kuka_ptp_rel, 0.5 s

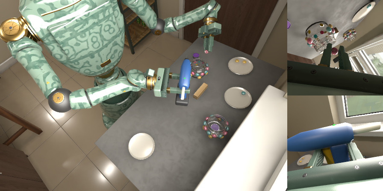R joints 72 6 -93 84 -23 -44 -66, 569 176 1035, 73 69 0, 69 -73 1, 50. L joints 15 19 51 91 119 -135 -74, 418 457 908, 60 -61 -51, 74 18 65, 18. Torso joints 341. Base. Camera 852 -113 1625, -50 19 -84, 57 81 -16

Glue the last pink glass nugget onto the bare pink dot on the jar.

R: PTP_REL {A1 0.00, A2 -0.04, A3 0.00, A4 -0.08, A5 -0.03, A6 0.05, A7 0.02}
R: GRIP(48.5)
L: PTP_REL {A1 0.72, A2 -0.16, A3 2.08, A4 -3.14, A5 -0.61, A6 -0.58, A7 -5.80}
L: GRIP(14.8)
